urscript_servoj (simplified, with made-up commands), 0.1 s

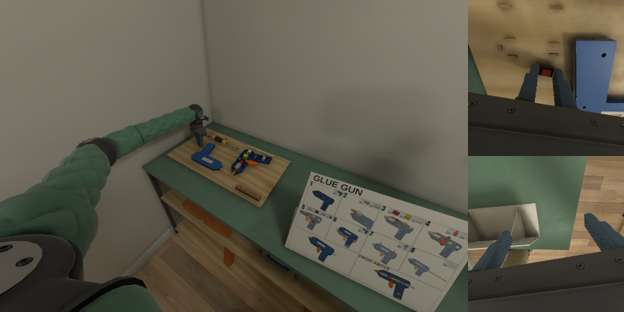R joints 101 81 -89 110 -84 100 -150, 645 -560 1168, 0 0 -100, 0 -100 0, 110. L joints 62 50 -65 69 72 -86 -11, 902 534 834, 0 0 -100, -45 -89 0, 23. Torso joints 712. Base. Head 20 40. Camera 143 28 1480, 71 26 -65, 34 -94 0
right: servoj([1.7700, 1.4117, -1.5581, 1.9219, -1.4709, 1.7502, -2.6222])
right: rq_move(0)
left: servoj([1.0739, 0.8725, -1.1356, 1.2041, 1.2628, -1.4936, -0.1889])
left: rq_move(202)
set_torso([0.712])
set_base([0.000, 0.000, 0.0000])
set_head([0.3474, 0.6992])

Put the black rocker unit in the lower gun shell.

left: servoj([1.0716, 0.8727, -1.1354, 1.2050, 1.2620, -1.4916, -0.1880])
